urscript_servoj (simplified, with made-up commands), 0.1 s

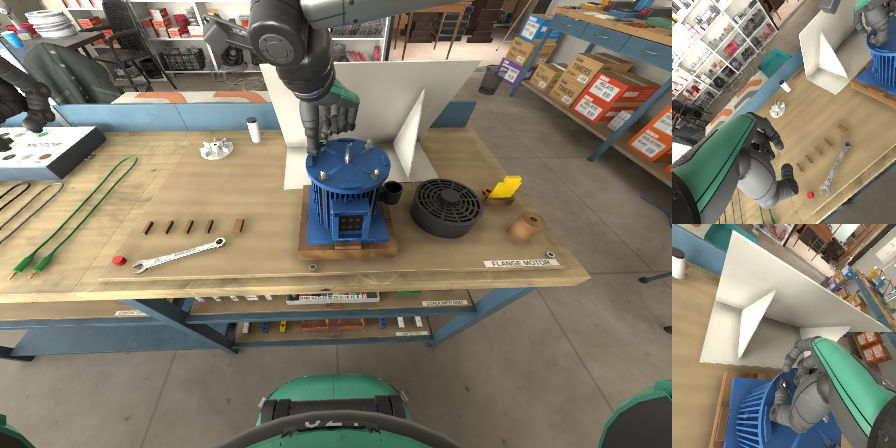R joints 129 15 -108 97 83 -87 104, 514 6 180, 0 0 -100, 91 -42 0, 13, tips 17 27 107, 21 66 108, 7 44 69, -10 41 61, -22 40 54. L joints 121 96 -73 129 98 -88 25, 375 327 276, 0 0 -100, -98 18 0, 11, tips 18 -28 107, 17 -66 107, 6 -43 74, -10 -40 66, -21 -39 60. Torso joints 227. Base. Head -2 43. Camera 143 -3 412, 63 -2 -78, -3 -100 0
right: servoj([2.2555, 0.2629, -1.8782, 1.7015, 1.4445, -1.5139, 1.8237])
right: rq_move(220)
right: set_thumb([0.017, 0.027, 0.107])
right: set_index([0.021, 0.066, 0.108])
right: set_middle([0.007, 0.044, 0.069])
right: set_ring([-0.010, 0.041, 0.061])
right: set_little([-0.022, 0.040, 0.054])
left: servoj([2.1057, 1.6761, -1.2801, 2.2475, 1.7114, -1.5296, 0.4316])
left: rq_move(225)
left: set_thumb([0.018, -0.028, 0.107])
left: set_index([0.017, -0.066, 0.107])
left: set_middle([0.006, -0.043, 0.074])
left: set_ring([-0.010, -0.040, 0.066])
left: set_little([-0.021, -0.039, 0.060])
set_torso([0.227])
set_base([0.000, 0.000, 0.0000])
set_head([-0.0336, 0.7487])

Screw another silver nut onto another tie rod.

right: servoj([2.2303, 0.4376, -1.8527, 1.8293, 1.3719, -1.2516, 1.4129])
right: rq_move(219)
right: set_thumb([0.017, 0.026, 0.107])
right: set_index([0.018, 0.066, 0.108])
right: set_middle([0.007, 0.044, 0.074])
right: set_ring([-0.010, 0.040, 0.066])
right: set_little([-0.021, 0.039, 0.058])
left: servoj([2.1056, 1.6755, -1.2800, 2.2485, 1.7104, -1.5303, 0.4329])
left: set_index([0.017, -0.065, 0.107])
left: set_middle([0.006, -0.044, 0.075])
left: set_ring([-0.010, -0.040, 0.065])
